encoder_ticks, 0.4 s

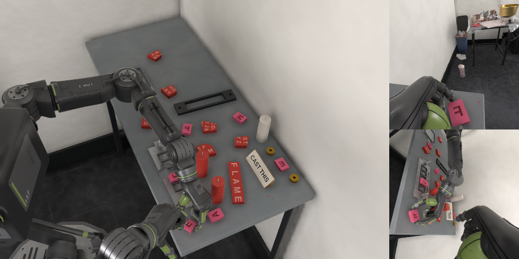R joints 99 60 -77 107 104 -56 -41, 510 -174 217, 50 5 -87, 14 98 14, 72, tips 15 -12 123, 16 105 124, 6 44 75, -10 40 66, -21 39 60. L joints 86 24 -94 81 97 -39 27, 537 -52 26, -27 -37 -89, -82 58 0, 23, tips 15 -20 124, 16 -73 125, 6 -43 67, -10 -40 60, -21 -39 54. Torso joints 293. Base. Camera 551 -611 1116, 0 65 -76, 100 0 0
3176,2729,1172,3262,3231,1411,1578,72,15,-12,123,16,105,124,6,44,75,-10,40,66,-21,39,60,3026,2318,973,2975,3147,1599,2358,23,15,-20,124,16,-73,125,6,-43,67,-10,-40,60,-21,-39,54,293,0,0,2048

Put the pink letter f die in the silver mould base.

3176,2729,1172,3262,3231,1411,1578,72,15,-12,123,16,106,124,6,44,75,-10,40,66,-21,39,60,3030,2319,976,2976,3148,1596,2359,9,17,-42,118,18,-51,119,6,-43,64,-10,-40,58,-21,-40,52,293,0,0,2048
